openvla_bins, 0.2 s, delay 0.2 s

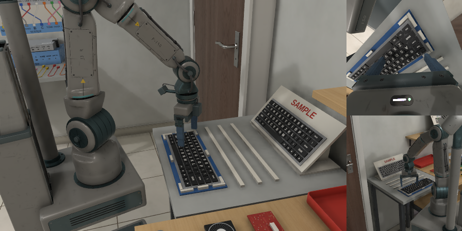R 49 61 955, 5 90 44, 40 -42 81, 110. Base. Camera 518, -5 -90 -44

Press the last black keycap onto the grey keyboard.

127 126 123 131 189 160 255 128 128 128
